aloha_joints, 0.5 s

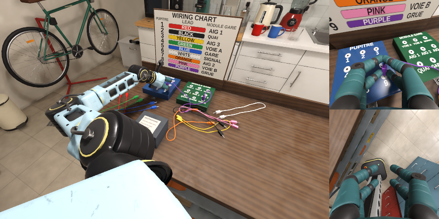R joints 116 72 -100 119 -75 99 -29, 396 -285 195, 0 0 -100, -23 -97 0, 25, tips 19 -20 131, 19 20 131, -19 20 131, -19 -20 131. L joints 125 129 -120 95 -104 37 -100, 376 699 77, 75 31 -59, 38 -92 0, 0, tips 19 1 130, 19 -8 131, -19 -10 130, -19 11 130. Torso joints 676. Base. Head 66 44. Camera 86 75 530, 29 66 -69, 92 -40 0
[2.185, 2.249, -2.096, 1.661, -1.808, 0.645, -1.738, 0.00, 0.019, 0.001, 0.130, 0.019, -0.008, 0.131, -0.019, -0.010, 0.130, -0.019, 0.011, 0.130, 2.029, 1.254, -1.740, 2.076, -1.317, 1.734, -0.509, 0.22, 0.019, -0.020, 0.131, 0.019, 0.020, 0.131, -0.019, 0.020, 0.131, -0.019, -0.020, 0.131, 0.676, 0.000, 0.000, 0.000, 1.156, 0.760]

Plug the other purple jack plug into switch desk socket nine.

[2.184, 2.245, -2.110, 1.649, -1.803, 0.643, -1.741, 0.00, 0.019, -0.023, 0.115, 0.019, 0.030, 0.104, -0.019, 0.023, 0.108, -0.019, -0.021, 0.108, 2.029, 1.248, -1.739, 2.073, -1.316, 1.734, -0.507, 0.22, 0.019, -0.021, 0.131, 0.019, 0.021, 0.130, -0.019, 0.021, 0.131, -0.019, -0.021, 0.131, 0.675, 0.000, 0.000, 0.000, 1.154, 0.760]
